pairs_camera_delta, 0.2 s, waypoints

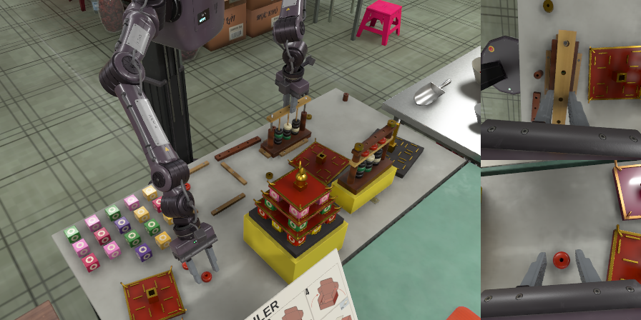R -90 296 1104, 32 90 30, -77 43 -47, 46. L 168 -181 1432, 0 70 71, 63 55 -55, 21. Base. Camera 1812, 0 -74 -67

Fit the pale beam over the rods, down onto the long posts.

R: position x=+1 y=+9 z=+8 rotation rx=+0.0 ry=+0.1 rz=+0.1 | L: position x=-1 y=+11 z=+12 rotation rx=-2.4 ry=+0.0 rz=+0.0 grip=-21 | base forward=+0 left=+0 turn_left=+0.0
